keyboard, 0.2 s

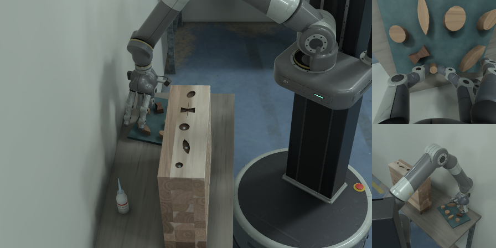R -205 1405 1646, -2 100 -5, -36 -5 -93, 14, tips 0 -21 175, 30 112 166, 0 16 178, -30 112 168. Base. Camera 1444, -3 67 74, 100 4 0

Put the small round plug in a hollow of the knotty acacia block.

> r3 x14 index 0 -3 2 middle 0 -1 0
